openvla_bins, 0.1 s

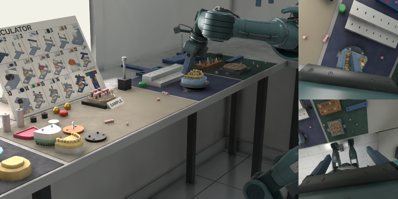R 473 -399 2036, 0 95 31, 61 -25 75, 110. L 138 -109 1850, -29 84 45, 50 -27 82, 16. Base. Camera 553, 0 -95 -31

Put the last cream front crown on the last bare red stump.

128 128 128 128 128 128 255 127 123 125 128 128 128 74 128 128 128
